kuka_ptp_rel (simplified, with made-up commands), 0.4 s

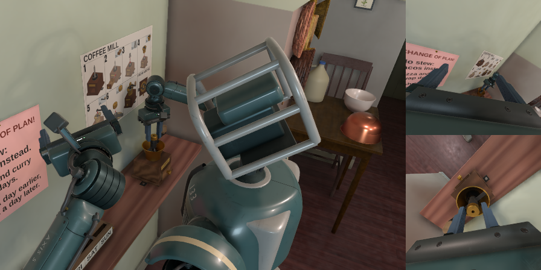R joints 67 65 -55 93 81 -105 -128, 463 -401 183, 0 0 -100, 47 88 0, 36. L joints 80 57 -21 140 77 -68 -118, 356 124 538, 74 -67 -7, -62 -73 29, 110. Torso joints 448. Base. Camera -56 584 901, 27 -81 -53, -92 -37 10

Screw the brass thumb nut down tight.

R: PTP_REL {A1 0.00, A2 0.01, A3 -0.09, A4 0.38, A5 -0.41, A6 0.04, A7 0.15}
R: GRIP(20.5)
L: PTP_REL {A1 -0.09, A2 0.05, A3 0.04, A4 -0.02, A5 0.02, A6 0.06, A7 -0.06}
